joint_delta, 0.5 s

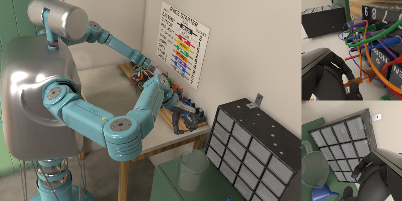R joints 126 68 -111 126 56 -85 43, 477 -370 296, 4 -50 -87, 100 9 0, 12, tips 17 28 107, 17 66 108, 7 43 74. L joints 88 45 -111 69 21 10 1, 695 280 123, 83 11 -54, -14 99 -2, 1, tips 18 -34 106, 19 -56 108, 6 -45 63. Torso joints 316. Base. Camera 11 -1044 994, 34 75 -58, 93 -35 9

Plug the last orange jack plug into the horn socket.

Rt500500500i500501500m500500500 L433493562452495562454499t501496498i500506497m500501501 B500500500
